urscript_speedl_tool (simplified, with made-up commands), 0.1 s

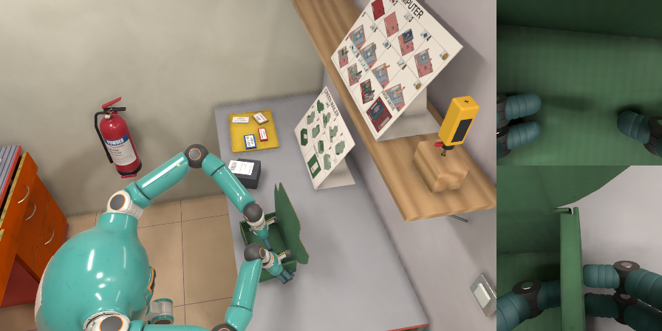R 81 1380 731, 52 84 16, 29 1 -96, 5, tips 0 -13 128, 12 9 129, -12 9 128. L 3 1394 876, 20 98 10, 33 3 -94, 56, tips 0 37 134, 12 -36 136, -12 -36 136. Base. Camera 1404, -4 73 68, 100 5 0

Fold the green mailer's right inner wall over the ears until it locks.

right: speedl(in_tool([0.000, 0.000, 0.000, 0.00, 0.00, 0.00]), a=5)
right: rq_move(255)
right: set_thumb([0.000, 0.018, -0.005])
right: set_index([0.000, -0.011, -0.002])
right: set_middle([0.000, -0.010, -0.001])
left: speedl(in_tool([0.000, 0.000, 0.000, 0.00, 0.00, 0.00]), a=5)
left: rq_move(137)
left: set_thumb([0.000, 0.000, 0.000])
left: set_index([0.000, 0.000, 0.000])
left: set_middle([0.000, 0.000, 0.000])
set_base([0.000, 0.000, 0.00])
